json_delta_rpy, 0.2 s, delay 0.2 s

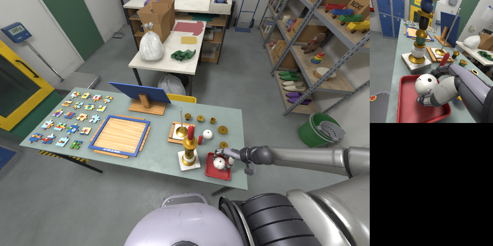R 282 -191 65, -28 42 -86, 84 54 0, 49, tips 13 8 105, 20 70 105, 5 70 105, -8 36 47. Base. Head -5 57. Camera 120 -9 679, 55 -5 -83, -9 -100 0

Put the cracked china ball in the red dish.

{"arm": {"position": {"x": -0.1, "y": -0.3, "z": -5.7}, "grip": 0.43}}
